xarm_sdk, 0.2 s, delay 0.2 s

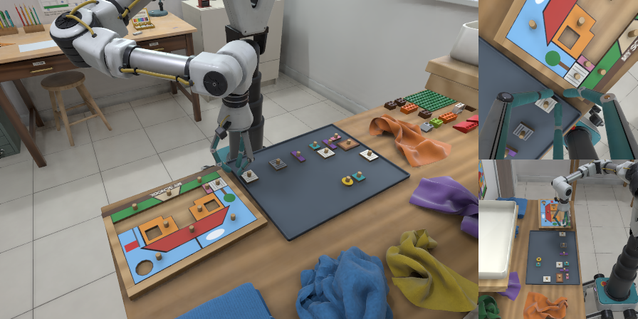R 412 -298 783, -2 -1 -100, -99 -13 2, 21, tips 0 -17 199, 15 9 199, -15 9 199. Base. Camera 912 -582 1288, -66 39 -64, 52 86 -1
arm.set_servo_cartesian([412.4, -297.7, 782.7, 178.7, -0.1, -82.5])
arm.set_gripper_position(103)
arm.move_thumb(0.0, -17.0, 199.5)
arm.move_index(14.5, 8.7, 199.2)
arm.move_middle(-14.8, 8.5, 199.2)
base.move(0.0, 0.0, 0.0)

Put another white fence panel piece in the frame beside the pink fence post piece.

arm.set_servo_cartesian([427.9, -174.5, 784.0, 179.2, -0.2, -82.5])
arm.set_gripper_position(101)
arm.move_thumb(0.0, -16.9, 199.5)
arm.move_index(14.1, 8.4, 199.1)
arm.move_middle(-14.8, 8.7, 199.1)
base.move(0.1, 0.1, 0.0)
